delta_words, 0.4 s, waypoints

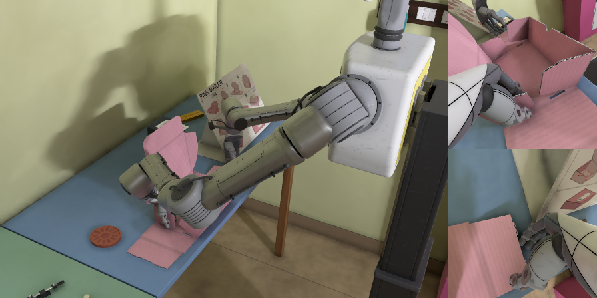R 70 1016 1592, 17 83 -53, -9 55 83, 56, tips 13 14 134, 24 85 135, 7 88 135, -11 88 131. L -142 1032 1271, 11 99 -13, -48 -6 -87, 0, tips 17 -42 134, 26 -56 135, 7 -55 133, -12 -55 130. Base. Camera 1051, 2 51 86, 100 -3 0

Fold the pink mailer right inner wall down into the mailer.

R left 5 up 5 near 10 tipnear 1 open 2t500500500i501503500m500499500r500500500 L right 1 down 11 near 2 tipnear 1 tipright 1t502479492i497510496m500503500r501500500 B500500500
